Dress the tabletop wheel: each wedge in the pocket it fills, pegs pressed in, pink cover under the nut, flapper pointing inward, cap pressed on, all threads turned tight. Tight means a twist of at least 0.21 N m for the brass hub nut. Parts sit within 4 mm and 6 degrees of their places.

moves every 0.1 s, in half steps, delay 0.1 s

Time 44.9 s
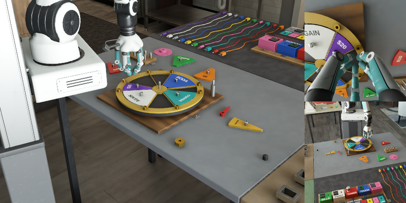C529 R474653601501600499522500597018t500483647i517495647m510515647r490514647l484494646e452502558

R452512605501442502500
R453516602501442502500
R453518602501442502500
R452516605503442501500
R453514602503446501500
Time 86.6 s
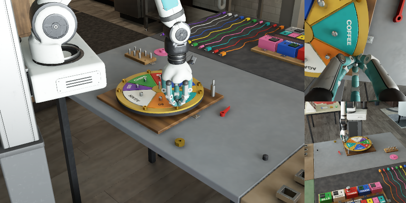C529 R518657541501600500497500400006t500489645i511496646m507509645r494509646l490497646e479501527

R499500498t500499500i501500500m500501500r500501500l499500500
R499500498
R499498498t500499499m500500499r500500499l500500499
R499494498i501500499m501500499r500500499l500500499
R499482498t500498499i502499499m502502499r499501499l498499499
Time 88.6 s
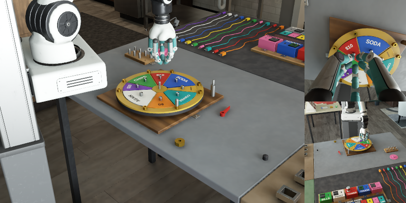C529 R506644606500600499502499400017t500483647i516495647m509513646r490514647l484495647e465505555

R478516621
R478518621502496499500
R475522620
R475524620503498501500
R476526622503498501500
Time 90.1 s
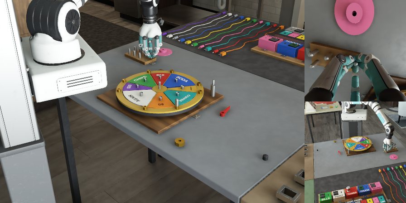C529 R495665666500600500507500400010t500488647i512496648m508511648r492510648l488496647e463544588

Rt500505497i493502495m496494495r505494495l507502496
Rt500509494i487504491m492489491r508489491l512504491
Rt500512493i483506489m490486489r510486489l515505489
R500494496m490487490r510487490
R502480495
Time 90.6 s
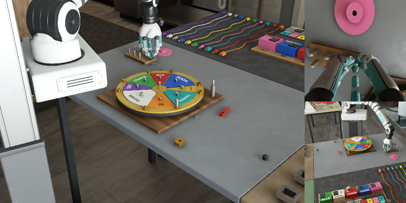C529 R495666666500600500507500400007t500489646i511496646m507510646r493509646l490497646e463544588

R504466487t500510494i485505491
R515460463m491487491
R527460437
R541464412
R548468395
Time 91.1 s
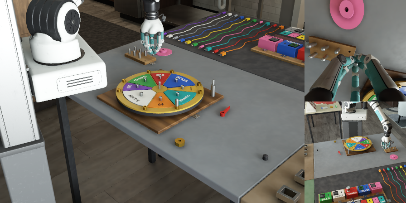C529 R499657656500600500507500400007t500489646i511496647m507510646r493509646l490497646e465531580

R550470390
R549474388
R549480388
R550484390
R552488389
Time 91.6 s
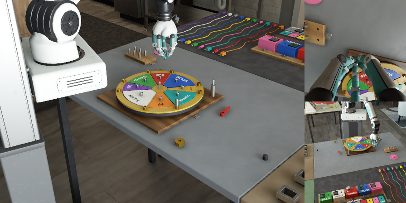C529 R513651626500600500507500400007t500489646i511496647m507510646r493509646l490497646e471516564

R551492387
R549496388
R549500388
R550504390
R550506390
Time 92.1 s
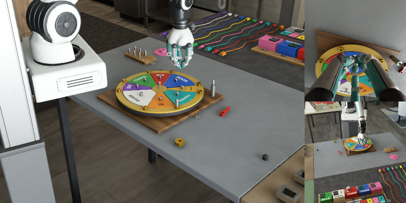C529 R527650596500600500507500400007t500489646i511496647m507510646r493509646l490497646e478510550

R552506389
R548506391
R539506411
R527506437
R513504469
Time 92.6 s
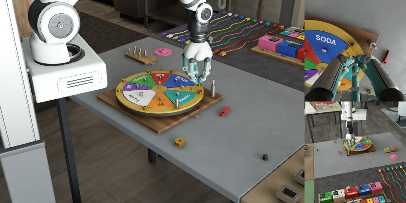C529 R539652570500600500507500400007t500489646i511496647m507510646r493509646l490497646e485509539

R504500489
hold
Ri485506490r509487491l515504491
R499500498t500512493i482507488m489485489r511485489l517505489
R501504497t500515490i478508484m486482485r513482485l521506485
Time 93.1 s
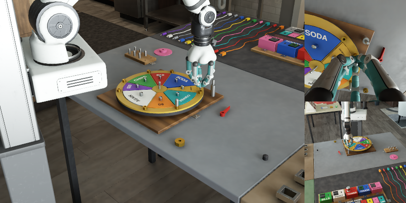C529 R541653567500600500507500400007t500489646i511496646m507510646r493509646l490497646e485509538

R501510497r514481485l522506484
R501514497
R499518498
R499522498
R499528498
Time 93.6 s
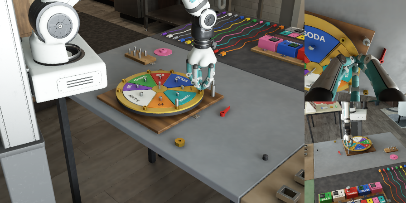C529 R541656567500600500507500400006t500490646i510497646m507510646r493509646l490497646e487511539

R498526496t500515491m486481485r514481485l521507485
hold
hold
R499510498t500508496i488504493m493490493r508490493l511504493
R499504498t500500499i499500500m500499500r501500500l501500500
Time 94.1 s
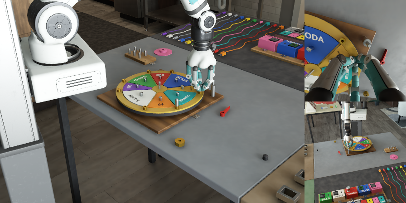C529 R541657567501600500507500400006t500490646i510497646m506510646r493509646l490497646e488512540

R501502497t500499500i501500500m500501500r500501500l499500500
R501500497
R499498498t500500499i501500499m500500499r500500499l500500499
R498492496t500499499m501501499r500500499l500500499
R498482496t500497499i503499499m502502499r499502499l498499499
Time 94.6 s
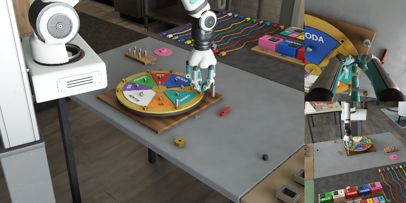C529 R541657567500600500507500400011t500487646i512496646m507512646r491511647l487496646e487511539

R499472498t500497500i503499500m502502500
R496464502i502499500
R493462508500498500500i502499501
R483464529t500499501l498499501
R471470555500496500500t500499501
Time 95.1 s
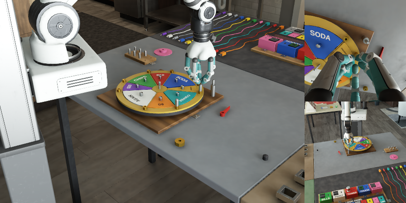C529 R539648570500600500508500400016t500485646i515495646m509513646r491513646l485495646e482507538

R458476581500494500500t500499501m501500501
R450480597500494500500
R447486600500494500500t500499500
R447490600501494502500
R448494602503494501500
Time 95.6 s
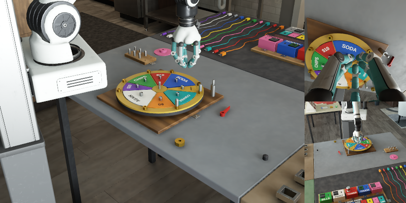C529 R527643596501600499513499401017t500483647i515495646m510514647r491513646l484495646e474507549

R447498600503494501500
R447504600
R448506602501496502500
R446510603500494500500
R445514601502492499500
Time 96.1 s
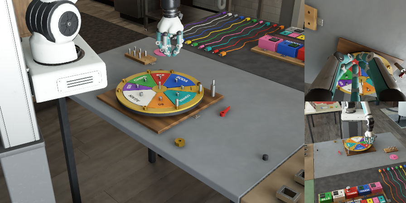C529 R513645625500600499518499402017t500483646i515495646m510514647r491513646l484495646e469513563

R447516600503494501500
R449518599503494501500
R447522600503494501500
R445524601502494499500
R447526600500494500500
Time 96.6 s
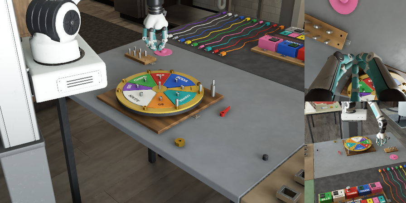C529 R498651653500600499524499403017t500483646i515495646m510514647r491513646l484495646e463527579

R450528597503494501500
R459530579503496501500
R470530555
R485532528502498499500
R495534507t500502500i499500500m498498499r500499500l501501500
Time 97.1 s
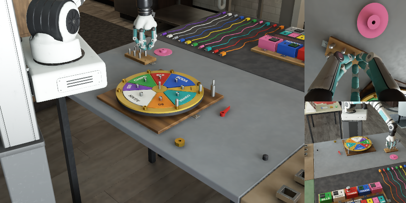C529 R489660672500600499527499404017t500483646i515495646m510514647r491513646l484495646e460545589

R501530497t500505500i496501500m497495499r502497500l504502500
R500522496
R498512496t500505500i496502500m497496500r503497500l505502500
R499502498t500505500i496502500m497496500r503496500l505501500
Rt500499500i495502500m500501500r501500500l501500500
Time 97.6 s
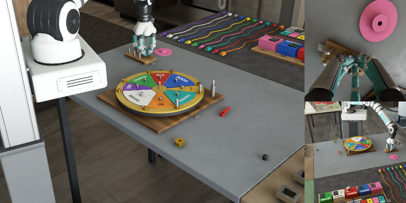C529 R489665672500600500528500404009t500488647i512496647m508510647r492511647l488496647e460548590

Rt500503498i497501498m497496497r502497498l504501497
Rt500507495i491503494m494491493r506492494l510503493
Rt500511493i487504490m491487490r509488490l515505490
R498496496t500511493i486504490m490487490r509487490l516505490
R498486496t500510494r509488491l515505491
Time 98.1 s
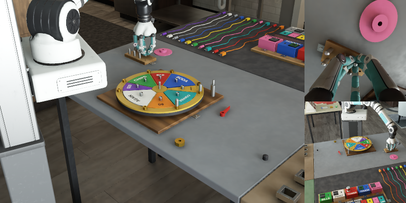C529 R489666672500600500528500404007t500489646i510497646m507509646r493509646l489497646e460548590

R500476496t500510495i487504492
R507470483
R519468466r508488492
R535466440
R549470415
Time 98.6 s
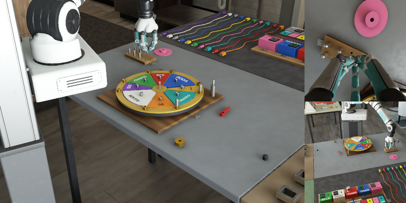C529 R493659665500600500528500404007t500489646i511496646m507509646r493509646l489497646e462539586

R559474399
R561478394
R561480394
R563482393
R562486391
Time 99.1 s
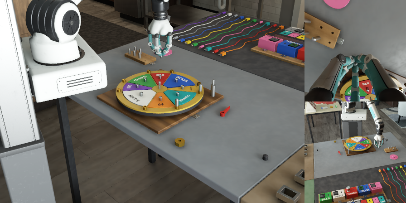C529 R510653637500600501528501404002t500491645i508497644m505507645r494507645l491498645e470522572

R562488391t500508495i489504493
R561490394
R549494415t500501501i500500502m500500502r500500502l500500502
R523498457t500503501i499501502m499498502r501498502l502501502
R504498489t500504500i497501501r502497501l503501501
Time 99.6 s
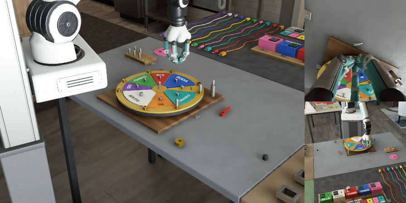C529 R523652614500600501528501404007t500489648i511496647m507509648r493509648l489497648e476516560

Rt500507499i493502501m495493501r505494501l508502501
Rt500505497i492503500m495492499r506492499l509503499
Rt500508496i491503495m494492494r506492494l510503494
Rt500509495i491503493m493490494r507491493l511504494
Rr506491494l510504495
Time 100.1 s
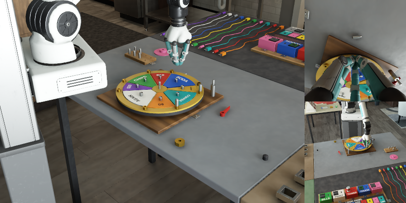C529 R523652615500600500528500404004t500489648i509497649m506508650r494508650l491497650e476516561

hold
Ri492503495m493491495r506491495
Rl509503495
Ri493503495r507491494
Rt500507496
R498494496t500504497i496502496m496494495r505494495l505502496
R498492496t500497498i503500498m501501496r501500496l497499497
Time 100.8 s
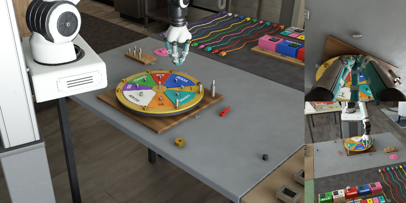C529 R523652615500600500528500404004t500490648i510497648m506508651r494509650l491498650e476516560

R499488498t500492498i508498499m505506496r497505497l490497497
R499484498t500492498i509498499r497505497l490497497
R499484498t500494500
R500488496i503499500m502503500r498503500l496499500
hold
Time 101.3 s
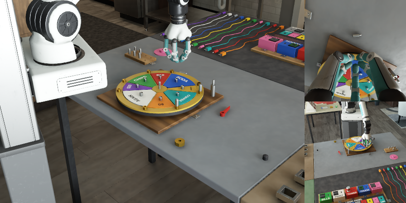C529 R523649615500600500528500404018t500482646i518495646m510513646r491513646l482494646e475514559

hold
Rl501500500
Rt500501500
Rr499501500
Rt500492503i510496504m505507503r494507503l489496504
Rt500469507i542486507m518525507r481525507l463488507
Rt500447504i568477499m532545504r467545504l429477498
Rt500439497i580474482m536551497r463550497l419474482
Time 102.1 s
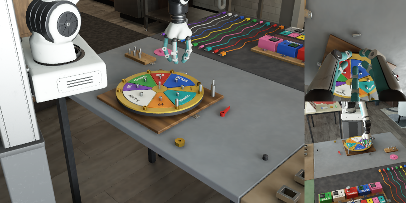C529 R523648614500600500528500404071t500454653i551484654m525534653r475534653l451484654e475514559

Rt500456493i562480475m528539493r472538493l439480477
Ri536488479l469490482
Ri513495490l487495489
Ri504498496l493498494
Rt500499500
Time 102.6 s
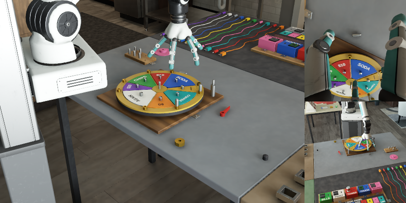C529 R523648614500600500528500404158t500411647i611464631m553573647r448572647l390464631e475514559

Rt500501500m500499500r500499500
R501498502500504500500t500509500i501500499m498497500r503497500
R503498505500512500500t500512500m495494500r505494500
R506498513500522500500t500511500m494492500r506492500
R511496521500534500500t500508500m494491500r506491500
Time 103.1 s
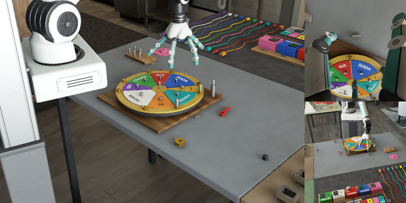C529 R524648616500600500519500402146t500421647i613463629m548567647r452566647l387464629e475515560

R514498529498544501500t500506500m494491500r506491500
R518498531498550501500t500505500m494491500r506491500
R518498531498550501500t500504500m493491500r507491500
R514498529498546501500t500505500m493491500r507491500
R511498521499538498500t500506500m493491500r507491500
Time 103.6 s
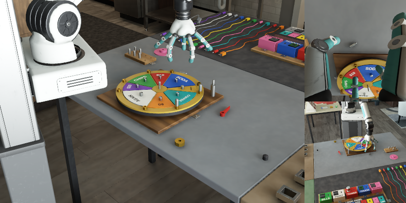C529 R528648625499600498475498403119t500430647i613463629m539554647r462553647l387464629e478522565

R507496514499526498500t500507500m493491500r507490500
R504504507500514500500t500508500m493490500r507490500
R501514502t500508500m493490500r507490500
R499528498t500509500m493490500r507490499
R498540496t500508500m493490496r507490495
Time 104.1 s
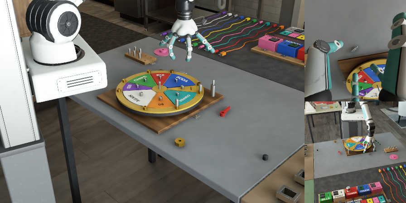C529 R530652627499600497462497407088t500441647i613463629m529540647r472539647l387464629e479525567

R499542498t500509500m493490492r507490491
R499538498t500509500m493491489r506491489
R499528498t500511498m494492489r506492490
R498518496t500511495m494492493r506492494
R500506496t500512491m494491496r506492497
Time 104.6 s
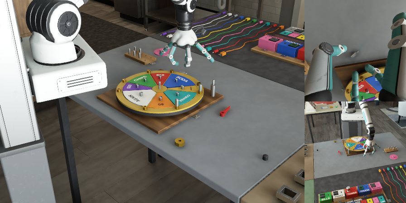C529 R530661627499600497463497407055t500456645i613463629m519526634r482525634l387464629e481531570

Rt500511489m494491499r506492499
R499498498t500511490m494491499r503496499
Rt500510494m497496500r503496500
Rt500508498m497496500r503496500
Rt500507499
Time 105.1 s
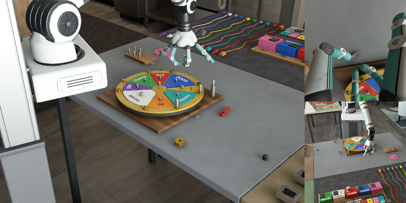C529 R530662627499600498463497407030t500473633i613463629m512516633r487517633l387464629e481531570

Rt500505500
Rt500506500
Rt500505500
R499500498t500501499m499499499r501499499
R499506498t500502498i498501502m498498498r502497498l502500502
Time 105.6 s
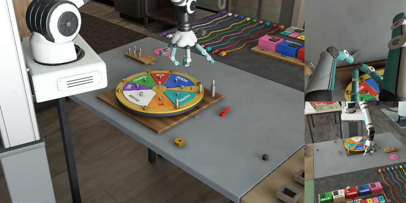C529 R530662627499600498463497407021t500480633i613463629m511514633r489515633l387464629e481531570

R498514496t500502500i501500500m500501500r501500500l500499500
R498522496t500502501m500501501r500500501
R499526498m501501501r499501501
R499528498
R498526496
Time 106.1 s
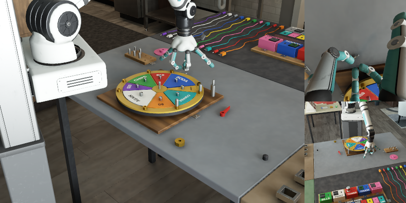C529 R529668627499600497463497407019t500482633i613463629m510514633r490514633l387463629e483535572

R499522498
R499516498
R499512498
R499506498
hold
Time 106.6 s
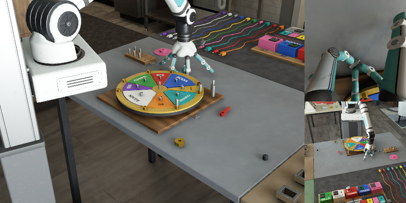C529 R529673627499600498463497407019t500482633i613463629m510514633r490514632l387463629e484538573

hold
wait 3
Rt500502500m499498500r501499501
Rt500505500m497496500r503497501
Rt500505500r503496500
Rt500505500m497496500r503496500
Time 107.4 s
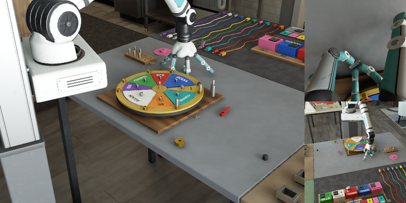C529 R529673627499600497463497407015t500485633i613463629m509512633r491513633l387463629e484538573

Rt500505500m497496500r503495500
Rt500500499m497496500r500499500
Rt500502498i499500501m499498498r502498497l500501500
Rt500504496i495501505m498496495r503496495l503501503
Rt500504498i494502505m499498496r502497497l506502505
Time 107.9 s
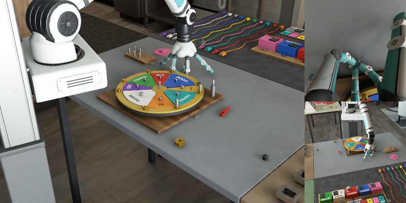C529 R529673627499600498463497407009t500487633i613463629m507510634r492511634l388464630e484538573

Rt500503498i494502505l505502505
R501498497i494502505r501497498l505502504
Ri494502505l505502504
R499500498i494502505
Rr500497498l504501503
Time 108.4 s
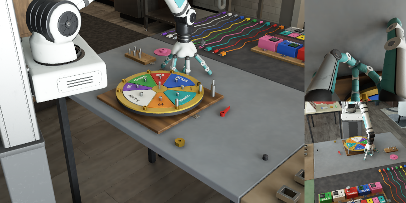C529 R530673627499600498463497407010t500487633i605466636m508511633r493511633l396466636e484539573

hold
Rt500504498i498500501m498496497l504501503
R498498496t500504497i497501502r501496498
Ri496501503l505501503
Ri494502504
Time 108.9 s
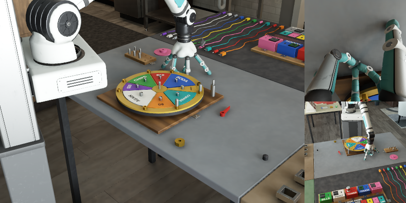C529 R530673627499600498463498407010t500487633i603466637m507511633r493511633l397467638e484538573

hold
Ri497501502l506502504
Ri495502503l506502504
Ri494502504m498495496
R499496498500500500500l506502504
R498492496
R498486496
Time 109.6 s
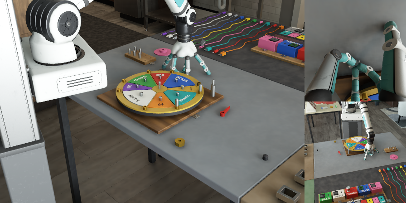C529 R530672627499600498463498407009t500487633i600468640m508510633r493511633l401468640e484538572

R498472496
R499456498t500503498m498496497r499497499
R499446498i500500499l499500499
R499444498i501499499
R499444498
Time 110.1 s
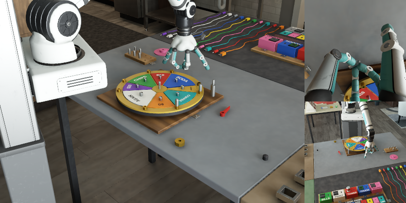C529 R529663627499600498463498407010t500487633i596469642m507510633r492511633l405469642e481530570

R501444497500498500500i500500499m499496497r500498499
R503446492500492500500
R507452483500484500500
R513468469500468500500
R521484456501454502500
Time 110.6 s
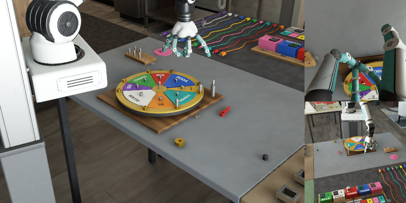C529 R531649625500600498472498404010t500487633i596469641m508510633r493511633l403469641e479522565

R524494450501448502500
R525498447500444500500t500504497i500500501l501500501
R526498449500442500500i499500502m498495496r500497498l503501501
R525498447500442500500i497501502l504501502
R525498447501442502500i494502503
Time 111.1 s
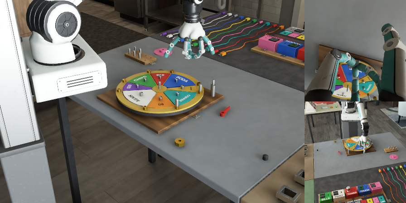C529 R537649612500600498523498403010t500487633i596469642m508510633r493511633l405469642e482519558

R525498447501442502500i497501502l504501502
R526496449502442499500i496501502
R525498447502442499500
R525498447500442500500
R525498447500442500500
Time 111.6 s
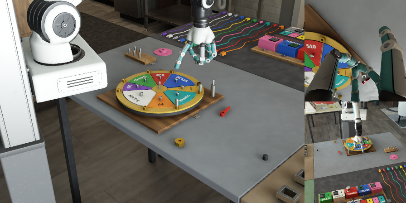C529 R545649598500600499570500429010t500487633i590471645m508510633r493511633l410471644e486517551

R525498447500442500500
R525498447500442500500
R523498448500442500500
R524502450500444500500
R520510459500454500500
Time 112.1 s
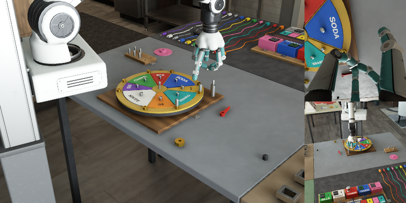C529 R551649584500600499597500476010t500487633i589471645m508510633r493511633l410471645e489516545

R513516469500468500500
R507514483502482499500
R501510493r500497499
Ri503499499m498496497r500498499l498499499
Ri505499498l496499498
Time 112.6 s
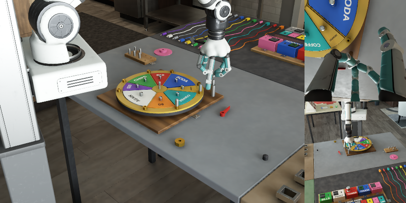C529 R554652579500600500600500497010t500487633i589471645m508510632r492511633l410471645e491517543

Ri505499497l495499498
R499498498i504499498l496499498
hold
R499502498
R501506497
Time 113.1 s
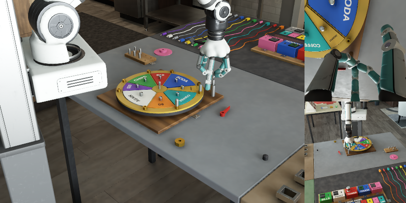C529 R554653579500600500600500497010t500487633i596469642m508510632r492511633l405469642e491517544

R501506497i501500499l499499499
R500504500
R498504501
R500506500
R499506498
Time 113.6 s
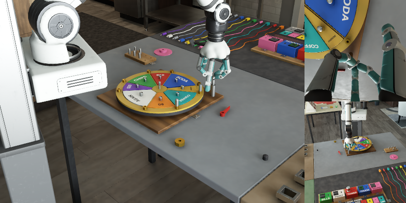C529 R554655580500600500600500497009t500488632i597469641m508510632r492510633l404468641e492519544

R498506496
R498506496
R498506496
R498504496m498499499
R500504496t500502498i501499499m500501501l498500499
